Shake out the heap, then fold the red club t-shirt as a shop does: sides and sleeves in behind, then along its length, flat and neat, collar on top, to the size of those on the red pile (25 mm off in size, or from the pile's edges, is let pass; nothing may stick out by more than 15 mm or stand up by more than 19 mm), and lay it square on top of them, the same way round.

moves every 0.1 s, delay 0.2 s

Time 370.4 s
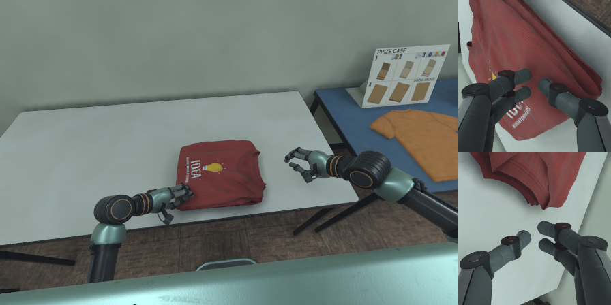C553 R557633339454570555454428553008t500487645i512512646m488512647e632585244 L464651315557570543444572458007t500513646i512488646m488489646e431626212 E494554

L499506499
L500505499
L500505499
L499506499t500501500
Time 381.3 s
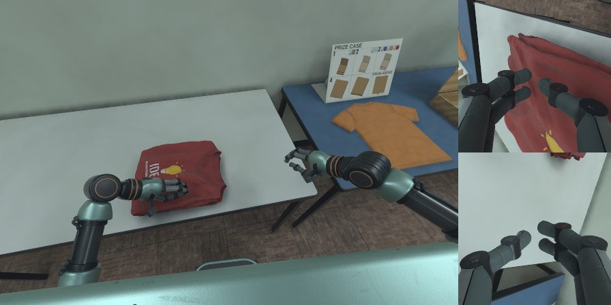C553 R557633339454570555455428553008t500487645i512512646m488512647e631585244 L459645317568570524434572477007t500513646i512488646m488488646e417625225 E494554

L475499502500502500500
hold
hold
L501499498
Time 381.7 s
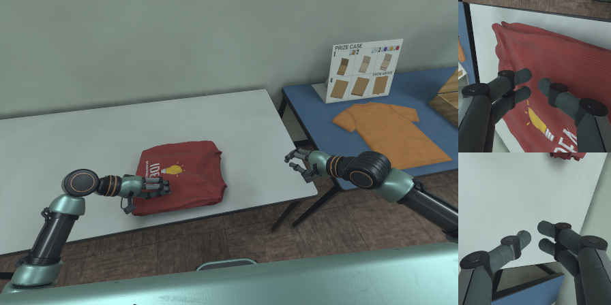C553 R557633339454570555454428553008t500487645i512512646m488512647e633584244 L446646318569569521434572479007t500513646i512488646m488488646e398616227 E494554

hold
L499500499
L500502500
L500504499
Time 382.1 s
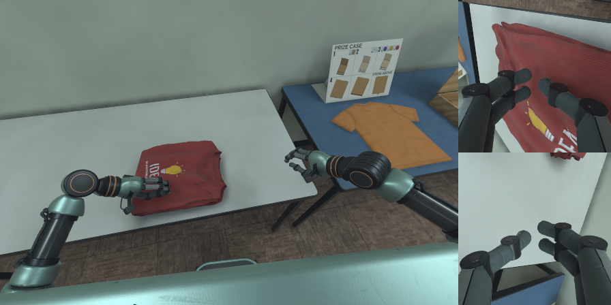C553 R557633339454570555454428553008t500487645i512512646m488512647e632584244 L446646318569569521434572479007t500513646i512488646m488488646e397616227 E494554

L500505499
L500505499
L500505499
L500506499
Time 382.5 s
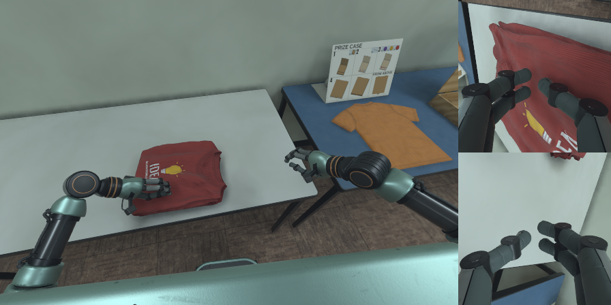C553 R557633339454570555454428553008t500487645i512512646m488512647e632584244 L446647318569569521434572480007t500513646i512488646m488488646e398616227 E494554

L500506499
L500505499
L500505499
L499505499
